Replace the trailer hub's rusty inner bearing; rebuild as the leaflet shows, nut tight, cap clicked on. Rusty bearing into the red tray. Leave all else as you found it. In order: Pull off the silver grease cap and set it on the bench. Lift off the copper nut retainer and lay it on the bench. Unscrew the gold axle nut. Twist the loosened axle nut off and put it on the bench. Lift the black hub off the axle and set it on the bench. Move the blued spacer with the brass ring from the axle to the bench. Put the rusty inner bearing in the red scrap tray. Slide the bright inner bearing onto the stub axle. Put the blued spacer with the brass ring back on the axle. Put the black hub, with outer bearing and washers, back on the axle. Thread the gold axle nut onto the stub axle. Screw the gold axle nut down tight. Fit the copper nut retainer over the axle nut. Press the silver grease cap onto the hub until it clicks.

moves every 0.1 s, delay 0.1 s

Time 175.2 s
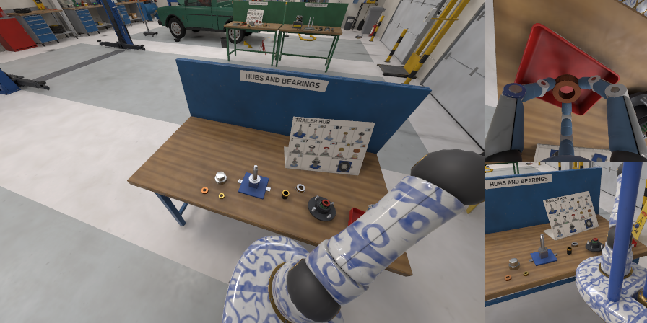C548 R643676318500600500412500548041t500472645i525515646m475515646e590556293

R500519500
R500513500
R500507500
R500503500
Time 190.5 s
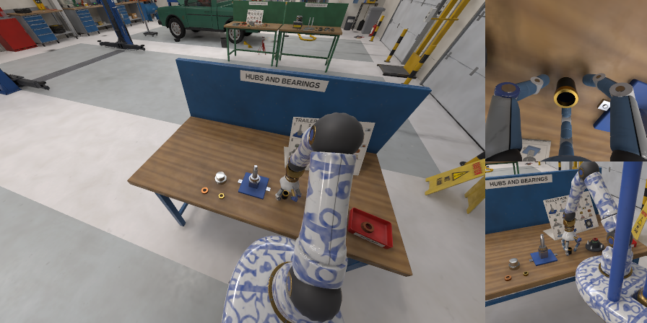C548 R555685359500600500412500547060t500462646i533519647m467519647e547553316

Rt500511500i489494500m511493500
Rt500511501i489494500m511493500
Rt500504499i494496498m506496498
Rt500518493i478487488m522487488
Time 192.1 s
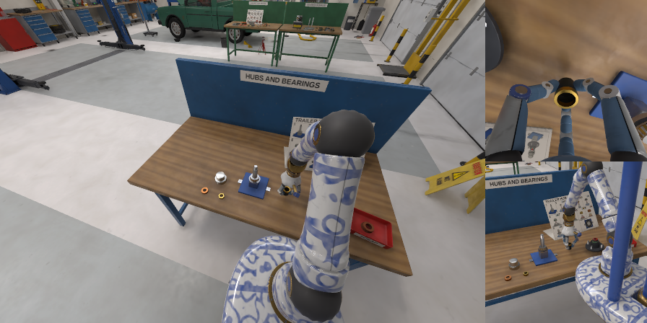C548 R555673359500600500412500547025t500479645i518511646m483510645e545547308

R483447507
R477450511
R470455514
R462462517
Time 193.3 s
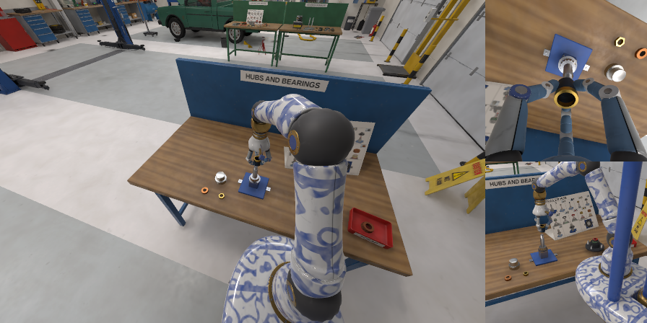C548 R517638376500600500412501547025t500479645i518511646m483510645e531543302

R500505500
hold
hold
hold
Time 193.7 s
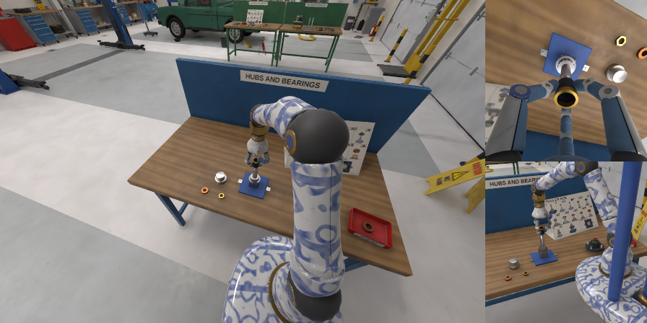C548 R516641376500600500412500547025t500479645i518511646m483510645e530544303

R500507500
R499515500
R499517500
R500516500
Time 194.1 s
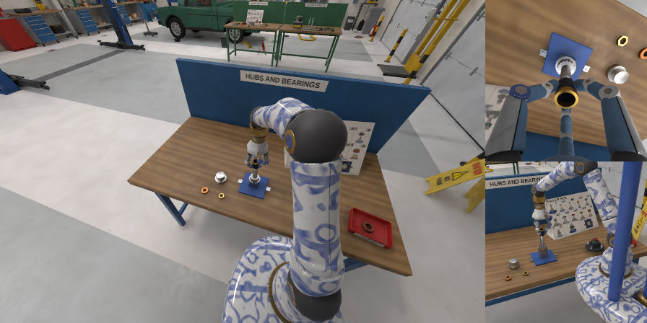C548 R516644376500600500412500547025t500479645i518511646m483510645e530545305

R501515500
R500516500
R500521500
R500527500
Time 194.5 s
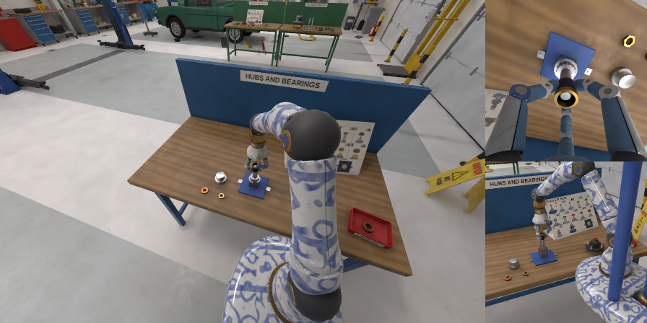C548 R516651376500600500412500547025t500479645i518511646m483510645e529547307

R500525500
R500520499i466481474m534481474
R500513499
R500507500
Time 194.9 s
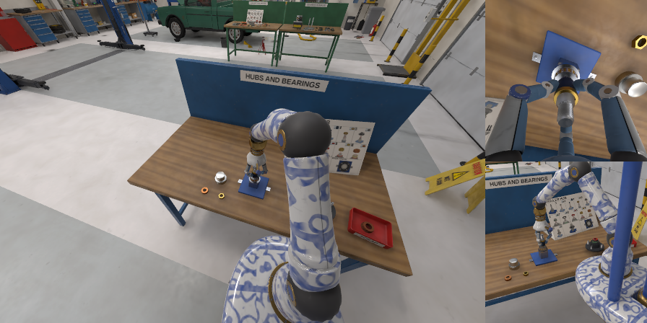C548 R516662376500600500412500547025t500479645i518511646m483510645e529550312

hold
hold
R500500500
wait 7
Rt500519490i474486483m525485483
R500500500500499500500t500506498i492495497m508495497
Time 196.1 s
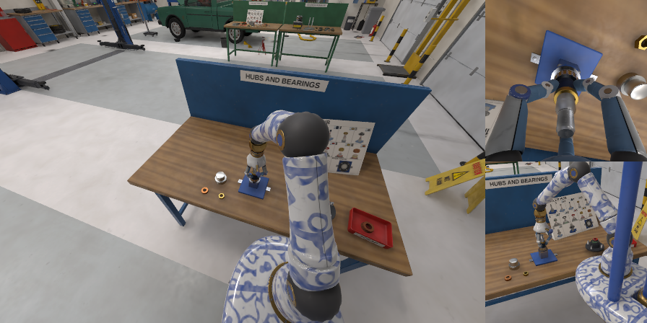C548 R516663376500600500412500547025t500479645i518511646m483510645e529551313

Rt500499500i501500500m500500501
R500501500500499500500t500499500i501501500m499501500
R500501500500499500500t500499500i501501500m499501500
R500499500500499500500t500498500i501501500m499501499
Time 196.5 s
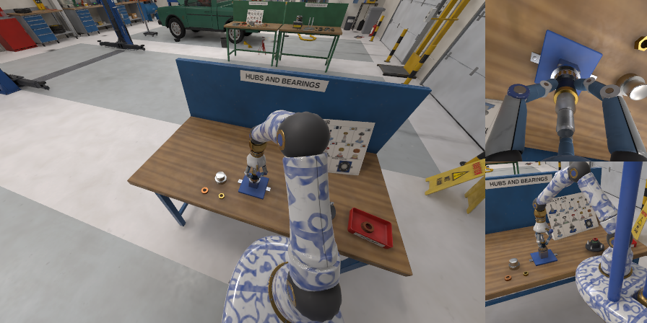C548 R516663376500600500411500546029t500477646i520512646m481511647e529551313

R500490500500499500500t500494500i506503500m494504500
R500480500t500486500i512507500m487508500
R500467499t500482500i515508500m484509500
R500459500i514508500m486508500
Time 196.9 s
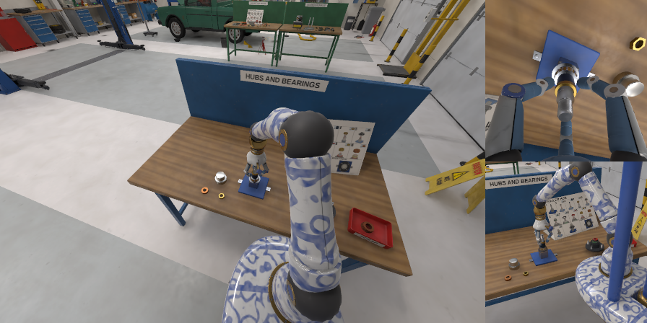C548 R516658376500600500411500545047t500467646i527516646m473516646e529549311

R501459500t500492500i509505500
R504465498
R516472493
R529480487
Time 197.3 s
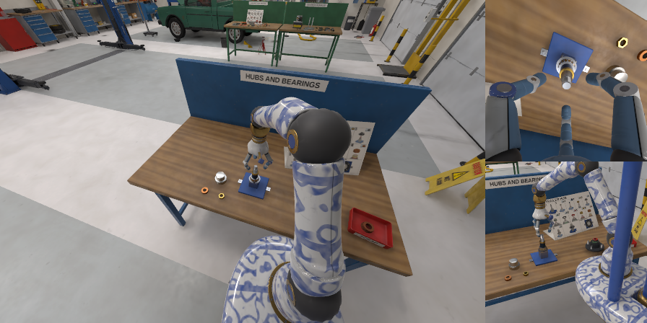C548 R517641375500600501411499545071t500457646i538522646m463522646e531544304

R541488482
R548495479
R552499477
R553501476
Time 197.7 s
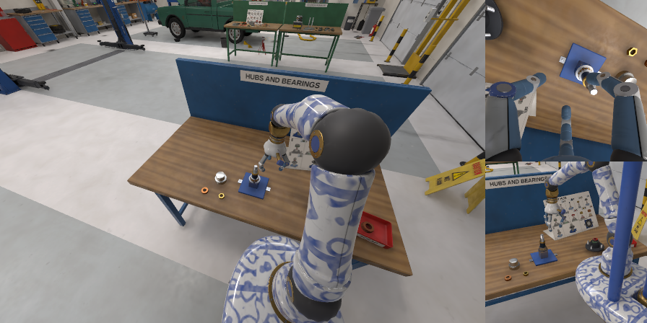C548 R535637367499600501411499545072t500456646i538522646m462522646e537539295

R552502477499501499500
R551503478
R552506477
R552507477
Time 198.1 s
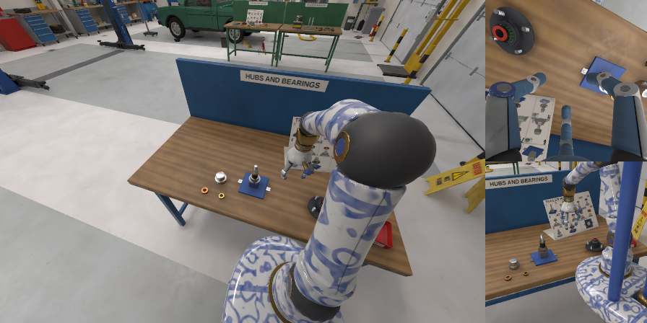C548 R557638357500600500411500546072t500456646i538522646m462522646e543536288

R551510477500501500500
R550513478
R549518478
R546523479499501499500
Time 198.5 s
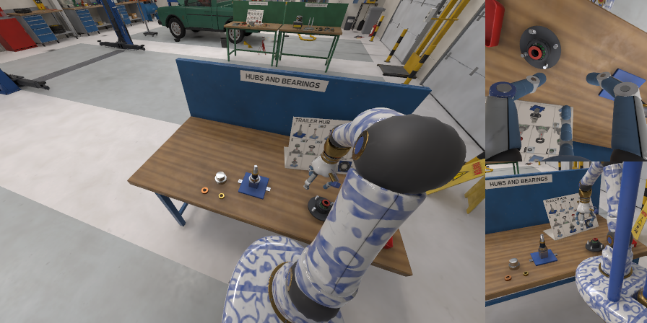C548 R579643348499600500411499546072t500456646i538522646m462522646e549536286

R540530482
R532536486
R520534491
R509527496
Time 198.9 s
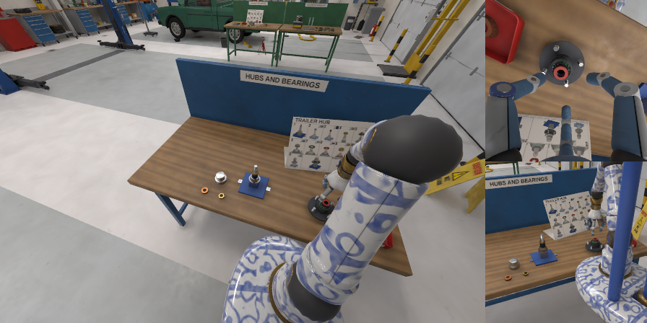C548 R595657340499600499412499547072t500456646i538522646m462522646e557539292

R502518499
R500511500
R500505500
R500502501
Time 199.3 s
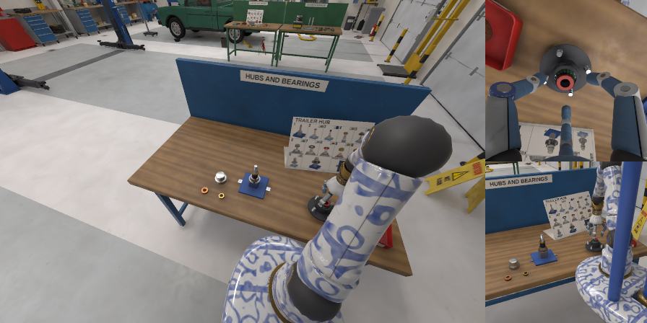C548 R596664339500600499412500547072t500456646i538522646m462522646e560542296

hold
hold
hold
R500507500
R500515500
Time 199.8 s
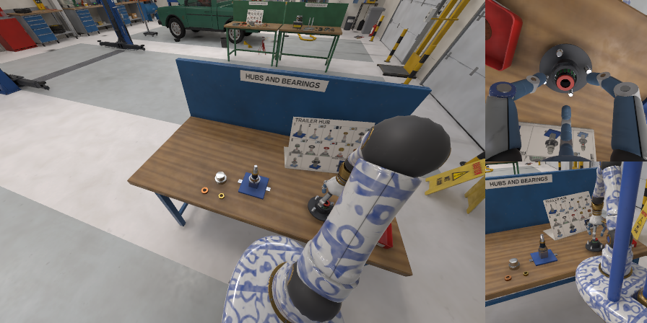C548 R596664340500600500412500547072t500456646i538522646m462522646e560542297

R500522500
R500526500
R501521500
R501514500e502506509
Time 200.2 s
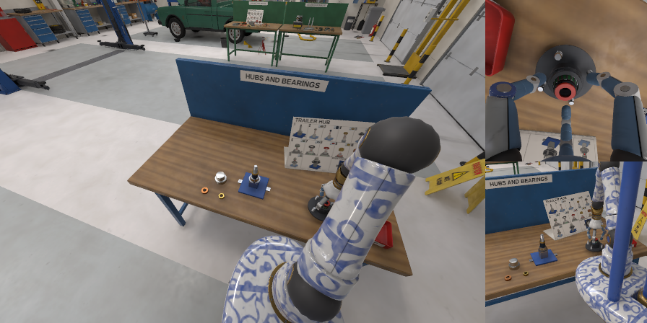C548 R596673340500600499412500547072t500456646i538522646m462522646e564546302

R500507500
R499504500
hold
R500501500
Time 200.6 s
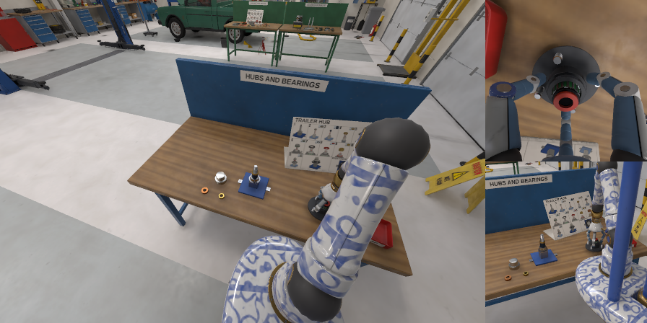C548 R597677340500600500412500547072t500456646i538522646m462522646e565548304

hold
hold
Rm500501501
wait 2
Rt500505500i495497500m505498500
Rt500511500i491495500m510495499
Rt500510498i487492497m514492496
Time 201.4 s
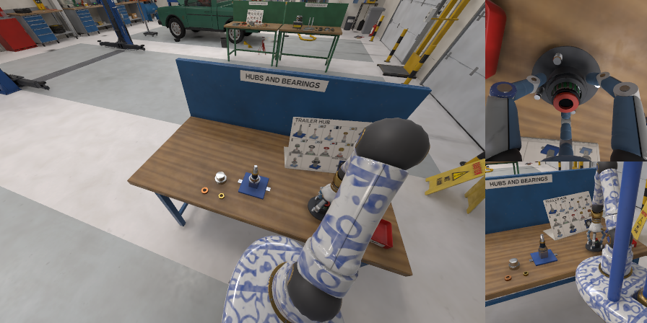C548 R597677340500600500412500547068t500458646i536521646m463521647e565549304

Rt500525492i469482487m532482486
Rt500538482i454473470m544475471
Rt500541479i452472465m546473466
hold
R499498499m545474467
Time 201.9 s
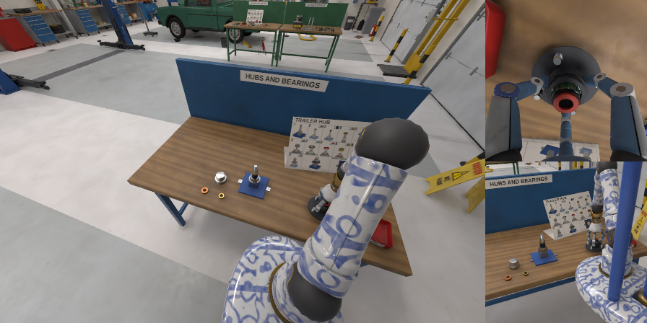C548 R597677340500600499412500547058t500463646i533519646m469518646e565549305

R499494499
R500487500
R499476501
R498465501
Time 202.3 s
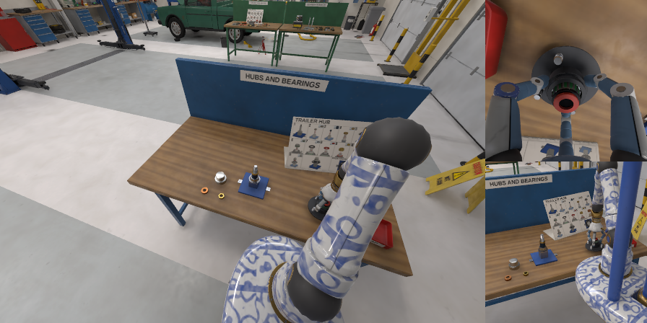C548 R596675339500600499412500547058t500463645i532520646m469518646e564548303

R495453502
R491449504
R486452506
R481457508
